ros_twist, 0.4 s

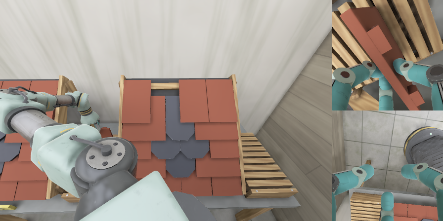R 299 -493 1284, 0 0 -100, -56 83 0, 41, tips 0 -29 147, 25 14 147, -25 14 147. L -5 747 981, 0 0 -100, 55 84 0, 5, tips 0 16 146, 6 -6 143, -4 -6 145. Base. Head 56 38. Camera 70 76 1548, 45 65 -62, 82 -57 0

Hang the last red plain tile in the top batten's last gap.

right_twist: {linear: {x: 0.000, y: -0.002, z: -0.001}, angular: {x: 0.00, y: 0.00, z: 0.00}}
right_gripper: {position: 0.041}
right_thumb: {thumb_x: 0.000, thumb_y: 0.000, thumb_z: 0.000}
right_index: {index_x: 0.000, index_y: 0.000, index_z: 0.000}
right_middle: {middle_x: 0.000, middle_y: 0.000, middle_z: 0.000}
left_twist: {linear: {x: 0.002, y: -0.001, z: 0.164}, angular: {x: 0.00, y: 0.00, z: 0.00}}
left_gripper: {position: 0.023}
left_thumb: {thumb_x: 0.000, thumb_y: 0.000, thumb_z: 0.000}
left_index: {index_x: 0.000, index_y: 0.000, index_z: 0.000}
left_middle: {middle_x: -0.003, middle_y: 0.003, middle_z: 0.000}
cmd_vel: {linear: {x: 0.000, y: 0.000}, angular: {z: 0.000}}
head: {pan: 0.00, tilt: 0.00}
